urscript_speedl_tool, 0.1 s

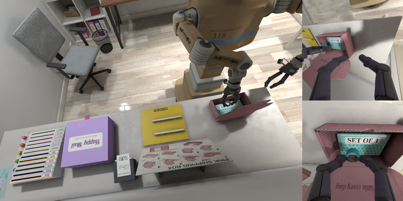R 378 877 384, 7 94 -33, 98 0 18, 28, tips 0 -22 146, 0 22 146. L 606 817 463, -46 83 -31, 87 49 2, 31, tips 0 24 146, 0 -23 146. Base. Camera 1767, -11 89 44, 99 12 0

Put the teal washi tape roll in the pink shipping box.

speedl(in_tool([0.027, 0.006, 0.116, -0.01, 0.01, -0.05]), a=5) # right
rq_move(230) # right
set_thumb([0.000, 0.000, 0.000]) # right
set_index([0.000, 0.000, 0.000]) # right
speedl(in_tool([0.000, 0.000, 0.000, 0.00, 0.00, 0.00]), a=5) # left
rq_move(192) # left
set_thumb([0.000, 0.000, 0.000]) # left
set_index([0.000, 0.000, 0.000]) # left
set_base([0.000, 0.000, 0.00])
